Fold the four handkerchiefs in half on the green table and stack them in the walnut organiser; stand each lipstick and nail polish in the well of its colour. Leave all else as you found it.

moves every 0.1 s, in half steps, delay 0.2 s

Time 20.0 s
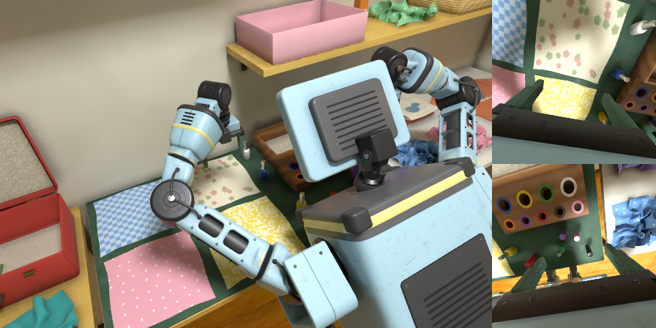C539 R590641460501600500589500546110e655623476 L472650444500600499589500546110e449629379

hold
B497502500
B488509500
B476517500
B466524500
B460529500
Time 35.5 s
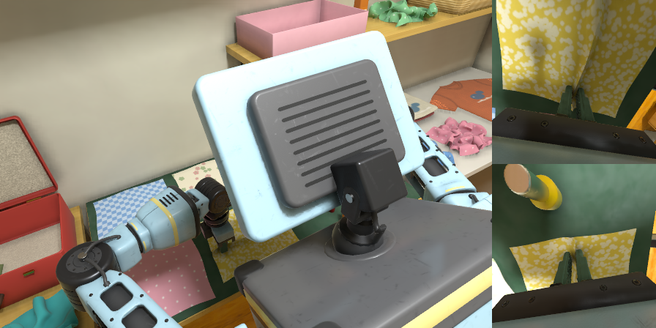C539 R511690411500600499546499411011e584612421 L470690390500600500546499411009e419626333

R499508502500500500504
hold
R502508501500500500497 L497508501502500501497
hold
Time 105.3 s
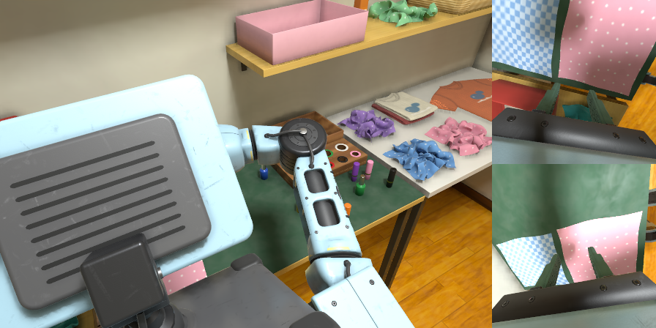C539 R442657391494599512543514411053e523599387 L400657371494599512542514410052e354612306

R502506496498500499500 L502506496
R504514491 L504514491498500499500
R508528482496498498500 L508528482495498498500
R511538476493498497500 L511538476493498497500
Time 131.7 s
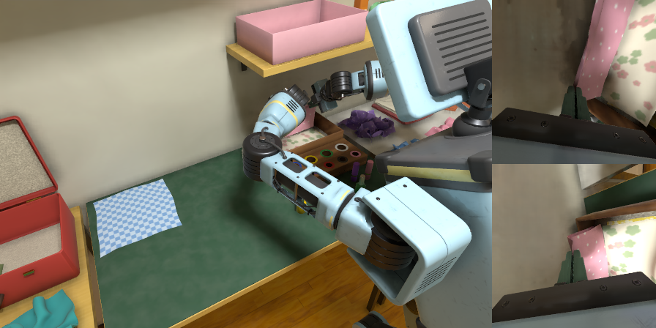C539 R554658533469571563531570436002e645609480 L512658513469571563532570436002e501618406

R514514474490500493500 L512514473489500495500
R515514472489500495500e511490501 L513514471489500495500
R515516472491500496500 L515516472491500496500
R515520472491500496500 L515520472491500496500e493500492
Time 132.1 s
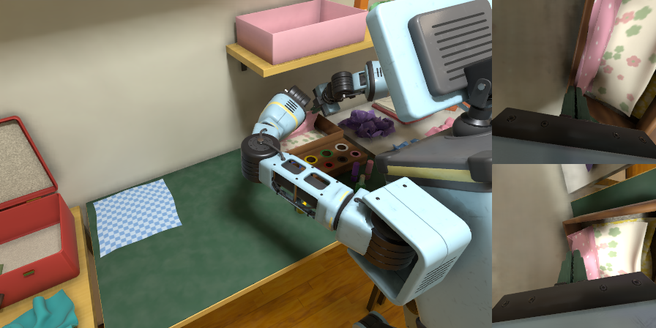C539 R557662528472577557534564431002e647608481 L515662507472577557534564431002e500619405

R513522471489500495500 L512522473489500495500e494498493
R513524471489500495500 L512524473489500495500e494500493
R513526475490500493500 L514526474489500495500
R513526477490500493500 L513526475491500496500
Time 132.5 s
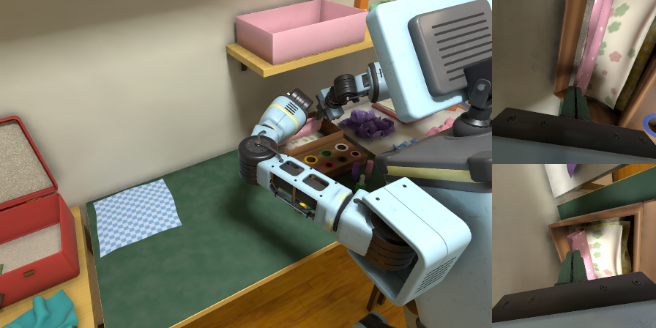C539 R560666521474582551536558427002e649608481 L518666501474582551536557427002e498619403

R513526477491500496500 L512526479492500494500
R510526478493500497500 L510526478492500494500
R509526480493500497500 L509526480493500497500
R508526482493500497500 L508526482495500498500
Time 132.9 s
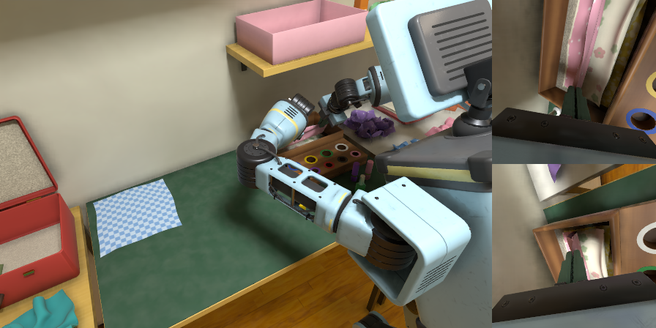C539 R562671517477585547538552424002e650609482 L521671496477585547538552423002e498621403

R507522485495500498500 L507524485495500498500
R505518489496500498500 L505518489495500498500
R503512493 L503512493
R503508497498500499500 L503506497
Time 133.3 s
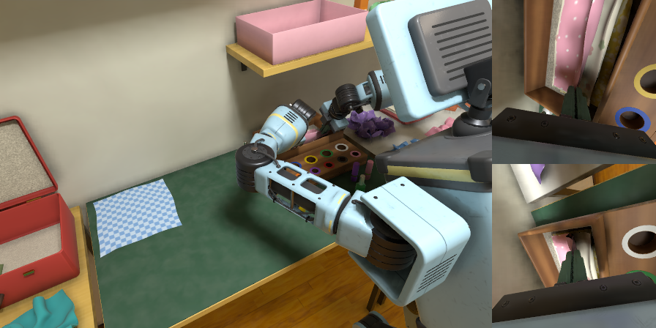C539 R564676513479588543539548421002e650611482 L522676493479588543539548421002e497623402

R501504498
L500502500
R500500500
L500500500
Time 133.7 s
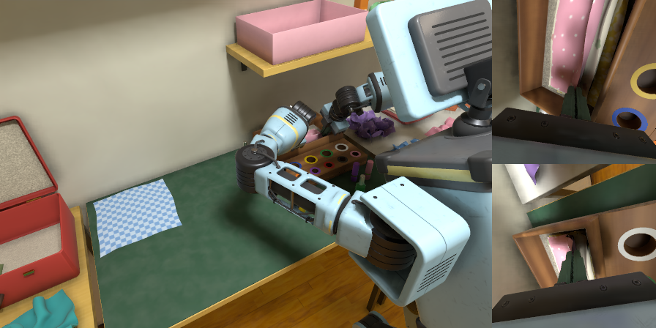C539 R564678513479588542539547421002e651612482 L523678492479588542539547421002e497624402

hold
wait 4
R500500500500500500514 L500500500500500500515
R500500500500500500506 L500500500500500500506
R500500500500500500506
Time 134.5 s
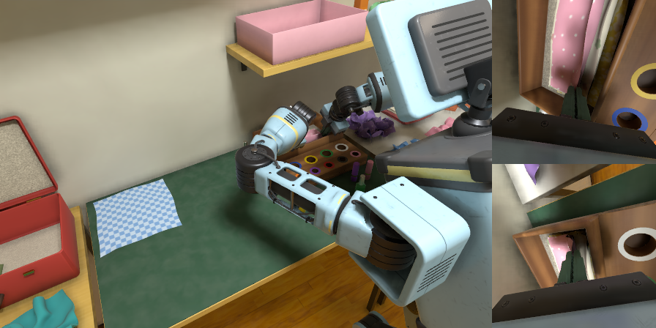C539 R564678513479588542539547421005e651612482 L523678492479588542539547421011e497624402

hold
L501498498500500500507
R503498497 L502498496
R505498494 L502498495
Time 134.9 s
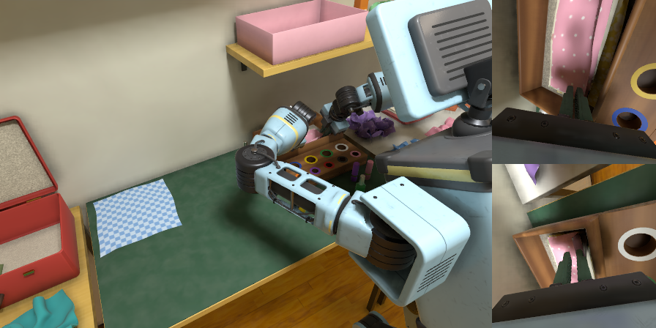C539 R564678513479588542539547421011e651612482 L523677492479588542539547421009e497624401

R505496489 L507496490
R506494487 L508494486
R506486487 L506486487
R507478485 L505478489
